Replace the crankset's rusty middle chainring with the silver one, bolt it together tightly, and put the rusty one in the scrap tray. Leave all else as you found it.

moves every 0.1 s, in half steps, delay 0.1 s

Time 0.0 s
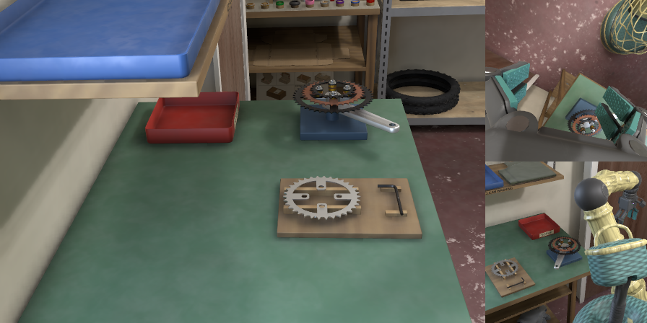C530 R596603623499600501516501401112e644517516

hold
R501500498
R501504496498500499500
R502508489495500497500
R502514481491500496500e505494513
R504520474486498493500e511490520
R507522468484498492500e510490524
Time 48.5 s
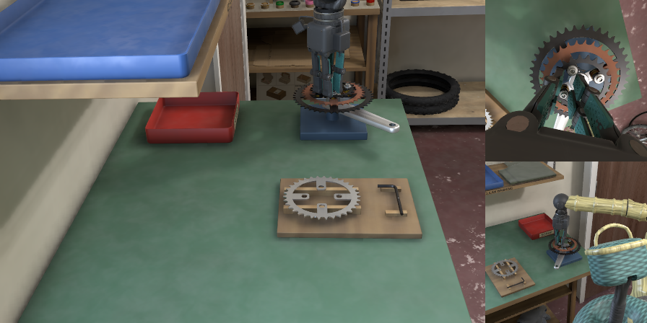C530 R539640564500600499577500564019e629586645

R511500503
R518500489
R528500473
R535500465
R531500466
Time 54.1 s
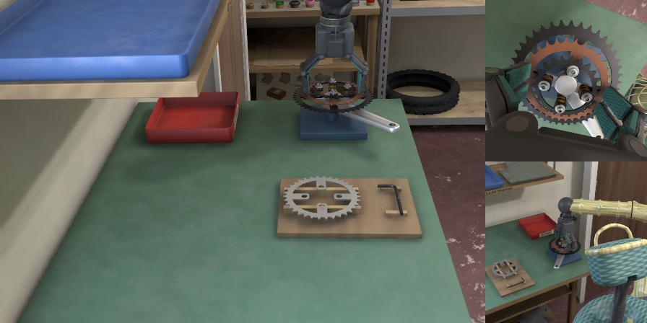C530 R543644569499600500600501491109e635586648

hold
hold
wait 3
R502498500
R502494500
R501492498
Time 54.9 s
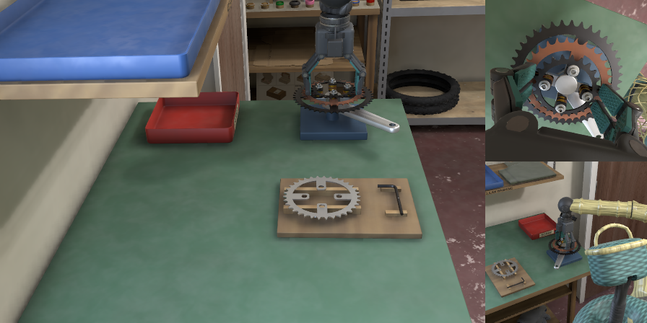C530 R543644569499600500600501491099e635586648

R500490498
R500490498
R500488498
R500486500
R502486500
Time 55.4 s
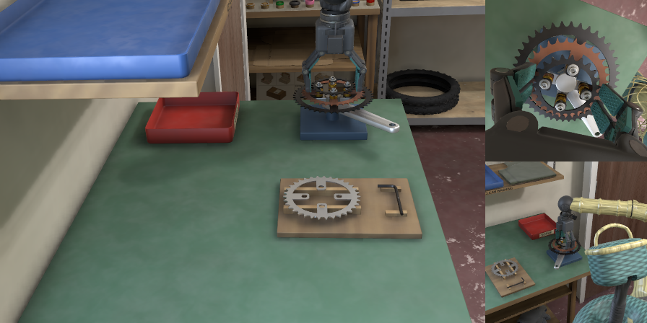C530 R543642569499600500600501491099e635585648

R501490498
R500494498
hold
hold
hold
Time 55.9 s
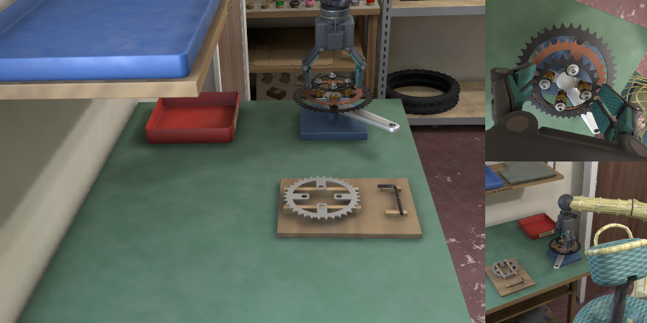C530 R543640569499600500600501491099e635584647

R508494482e495502497
R515488459498500500500
R523490433496500499500
R530496412494500499500
R535506397492500502500e475480473
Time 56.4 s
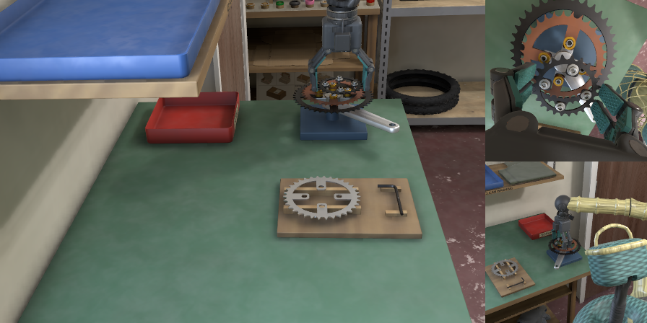C530 R546639558499600498600500491099e633582645

R539514390490500500500e470484470
R539522388490498500500e467482465
R537526388492498500500e463482459
R538538392492500500500e461484458
R534552401492500500500e460492460
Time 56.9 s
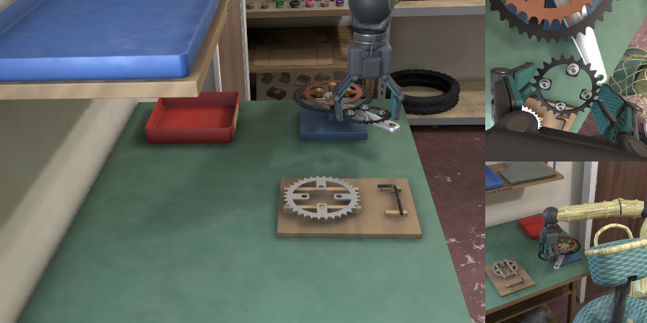C530 R557644529499600491600500491099e625576636

R525566426492500502500e461506468
R517574451
R512564472496500499500
R506542484
R504520493
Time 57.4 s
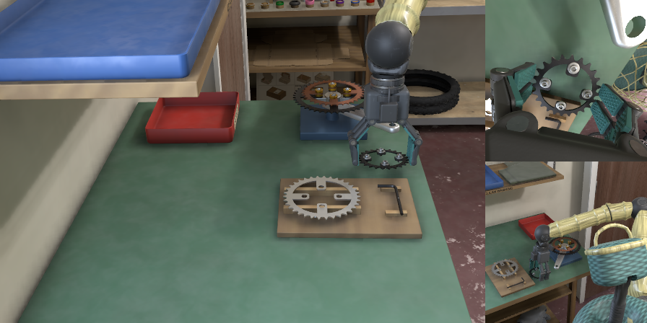C530 R562661514499599487600500491099e615576627

hold
hold
hold
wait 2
R500502498
R501506498
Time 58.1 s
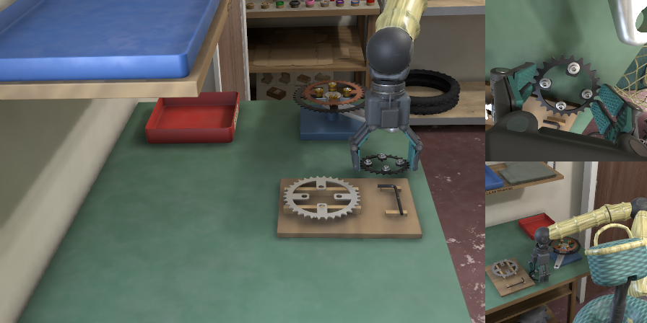C530 R562662514499599486600500491099e614577627

R501510498
R502510500
R502510500
R502510500
R500510500
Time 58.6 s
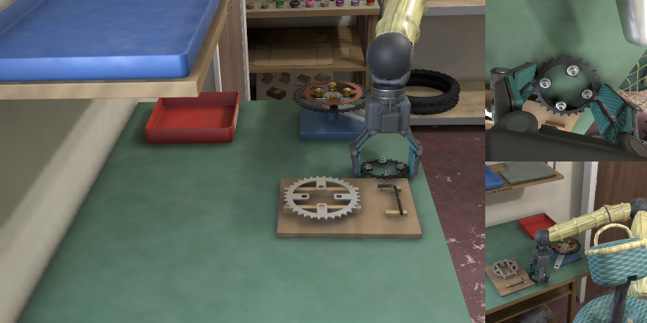C530 R562665514499599487600500491099e614578627

R500506500
R500498500
hold
hold
hold
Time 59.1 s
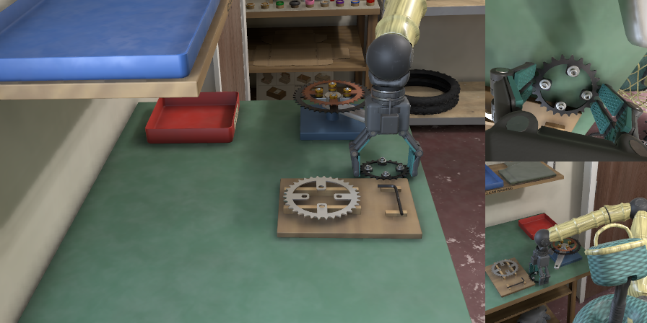C530 R562666514499599486600500491099e614578626

hold
hold
hold
hold
hold
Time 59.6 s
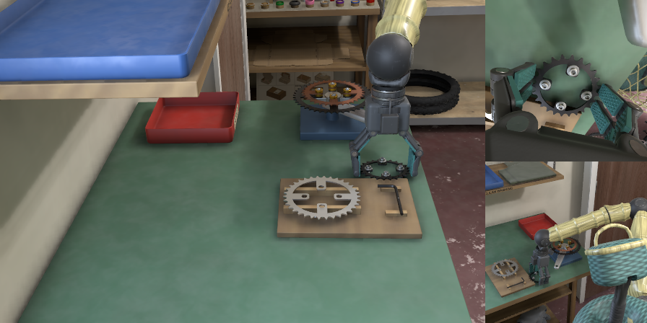C530 R562666514499599487600500491099e614578626

hold
hold
hold
hold
R500500498500500500510
R500500498500500500509
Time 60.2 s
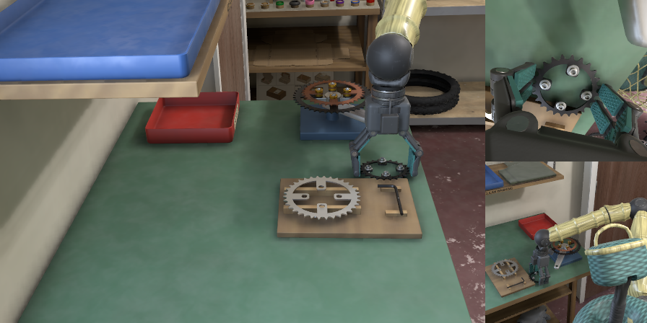C530 R562666514499599487600500491099e614578626

hold
hold
R502494500
R502484500
R500472500
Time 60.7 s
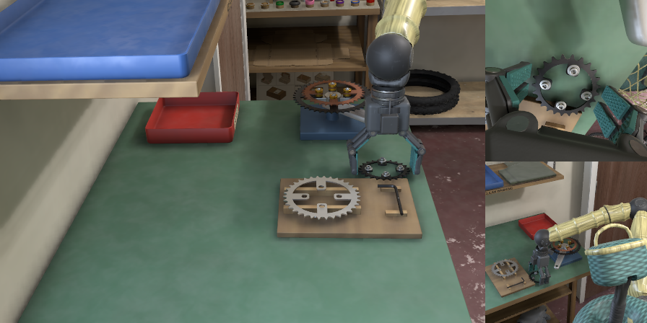C530 R562665513499599486600500491108e614577626

R500464500
R500466498
hold
hold
R502500500
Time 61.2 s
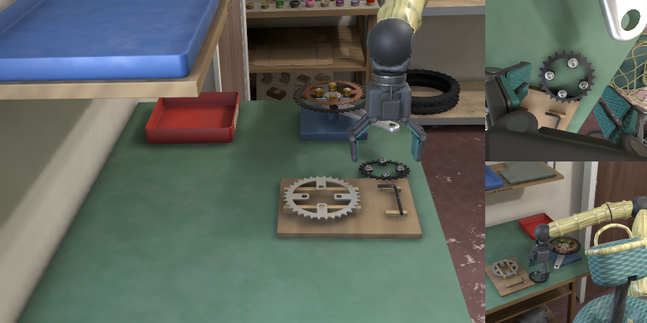C530 R562658513499599486600500491108e616575627

hold
hold
R498480511500500500460
R496460526502500500460e519500520
R493440549504500501460e532500531
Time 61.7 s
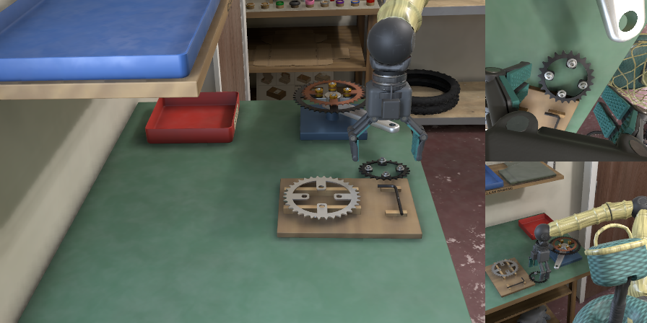C530 R562657514499599487600500491108e617574627

R491432572506500501460e545502543
R486438596506500499476e554510553
R485450615508500498500e555520557
R483464624510500500500e555526557
R483472624510500500500e552530551
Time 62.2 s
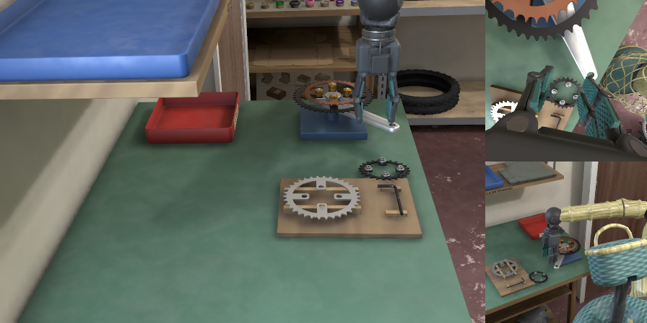C530 R559641536499600491600500491050e629577640

R485486615510500500500e544534545
R484496605510502498500e536534539
R489504581508502498500
R494508551506500501500
R497506521
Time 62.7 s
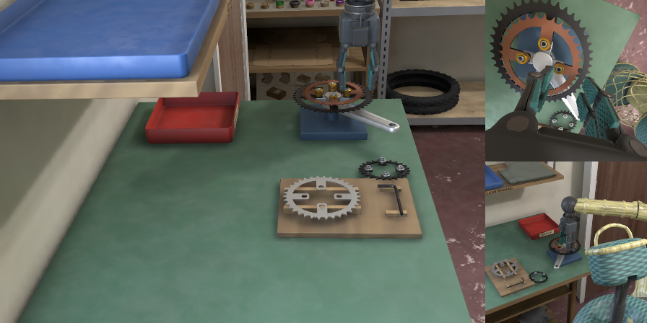C530 R555637565499600497600500490050e641586652

R499500504
hold
hold
R500512500
R500526500
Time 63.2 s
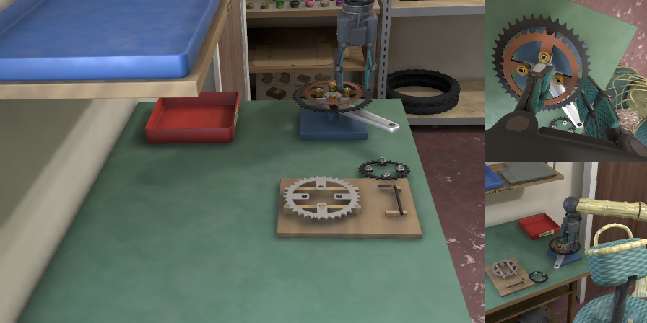C530 R554638568499600499600501491050e642587653

R500528500
R500520500
R501510498
hold
R500500500500500498500
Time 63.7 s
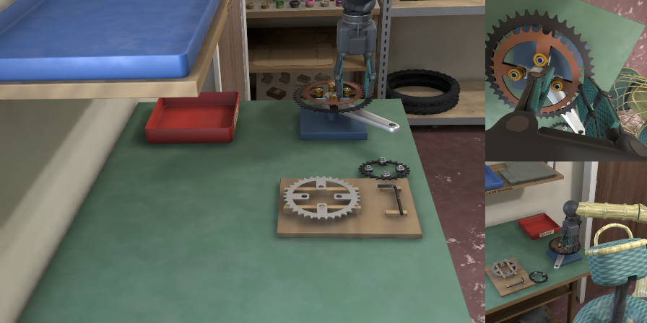C530 R554643568499600499600501491051e641588653

R500498500
hold
R501498498500500500489
hold
hold
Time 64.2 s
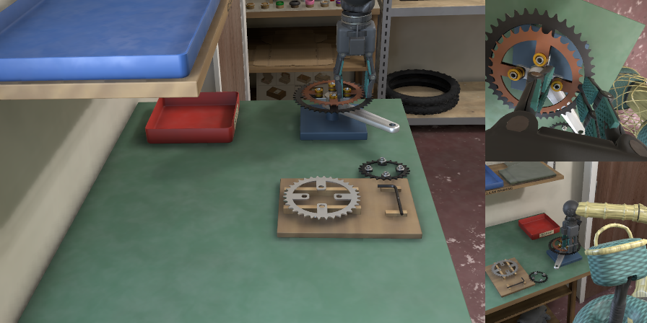C530 R554644568500600499600500491047e641588653

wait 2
R500496500
R500492500
R500488498
R500486498
R501486498
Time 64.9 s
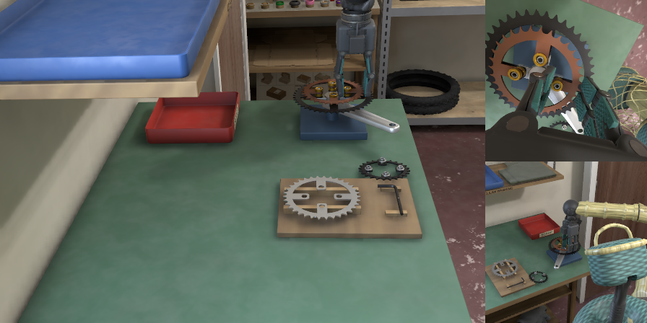C530 R554642568500600499600500491046e641588653

R502486500
R500490500
R500494498
hold
hold
